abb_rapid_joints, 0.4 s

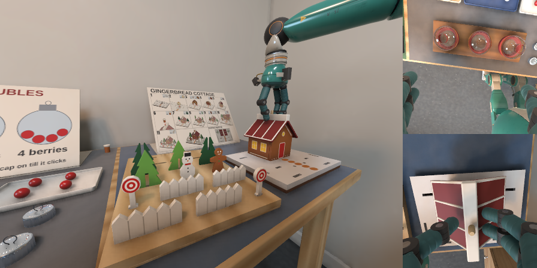R joints 112 118 -79 111 -74 89 -65, 399 -481 150, 0 -2 -100, -11 -99 2, 29, tips 0 -23 145, 12 23 147, -12 23 147. L joints 127 104 -57 120 -55 113 -35, 355 323 296, 0 0 -100, 0 -100 0, 126, tips 0 75 145, 12 -74 147, -12 -74 147. Torso joints 350. Base. Head -34 10. Camera 168 -52 168, 81 -55 -18, -56 -83 0
T_ROB_R: MoveAbsJ [111.7,118.4,-79.1,111.0,-74.1,89.3,-64.7], vmax, fine, tool0;
T_ROB_R: g_MoveTo 28.9;
T_ROB_R: Set_thumb [0.0,-22.8,145.4];
T_ROB_R: Set_index [11.5,23.2,146.7];
T_ROB_R: Set_middle [-11.5,23.3,146.6];
T_ROB_L: MoveAbsJ [127.3,103.6,-56.8,119.7,-54.7,113.4,-35.0], vmax, fine, tool0;
T_ROB_L: g_MoveTo 126.1;
T_ROB_L: Set_thumb [0.0,75.1,145.4];
T_ROB_L: Set_index [11.5,-74.1,146.5];
T_ROB_L: Set_middle [-11.5,-74.1,146.5];
Set_torso [350.0];
Set_base [0.0,0.0,0.0];
Set_head [-34.3,10.1];

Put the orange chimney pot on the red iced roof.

T_ROB_R: MoveAbsJ [112.1,118.4,-78.2,110.6,-73.8,90.5,-64.8], vmax, fine, tool0;
T_ROB_R: g_MoveTo 31.9;
T_ROB_R: Set_thumb [0.0,-25.2,145.3];
T_ROB_R: Set_index [11.5,24.7,146.7];
T_ROB_R: Set_middle [-11.5,23.5,146.5];
Set_head [-34.4,10.2];
